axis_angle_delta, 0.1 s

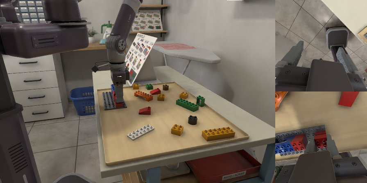R 231 -229 50, 0 0 -100, -71 -71 0, 31. L 411 262 312, -1 0 -100, -27 -96 0, 94. Base. Camera -341 -677 362, 79 49 -37, 52 -85 -2

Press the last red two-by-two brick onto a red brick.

right position: 0.2 0.2 -0.1; gripper: 1.9
left position: 0.0 0.0 0.0
base: 0.0 0.0 0.0
